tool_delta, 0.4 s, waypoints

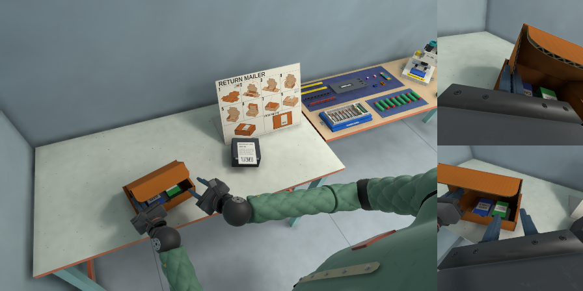R -49 857 491, -64 41 65, 59 -29 76, 40. L -264 908 458, -64 15 76, 75 -8 65, 2. Base. Camera 1007, 3 78 62, 100 -4 0

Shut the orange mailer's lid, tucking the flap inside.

R535489494517484472500 L500500500500500500498 B500500500
